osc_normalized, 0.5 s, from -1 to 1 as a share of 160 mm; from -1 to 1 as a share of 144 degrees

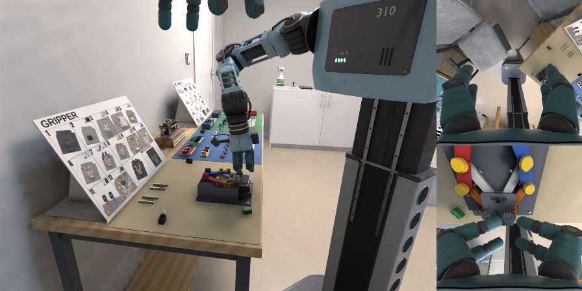R 267 -216 63, -15 13 -98, -64 -77 0, 19, tips 19 -18 109, 19 18 109, -19 17 109, -19 -17 109. L 563 87 448, 0 0 -100, 0 -100 0, 112, tips 19 66 131, 19 -66 131, -19 -66 131, -19 66 131. Base. Camera 695 350 401, -47 -82 -33, -87 50 0

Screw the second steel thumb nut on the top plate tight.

[0.010, -0.135, -0.001, -0.002, 0.001, 0.428, 0.65, 0.000, 0.000, 0.000, 0.000, 0.000, 0.000, 0.000, 0.000, 0.000, 0.000, 0.000, 0.000, 0.000, 0.000, 0.000, 0.000, 0.000, 0.000, -1.00, 0.000, 0.000, 0.000, 0.000, 0.000, 0.000, 0.000, 0.000, 0.000, 0.000, 0.000, 0.000, 0.000, 0.000, 0.000]
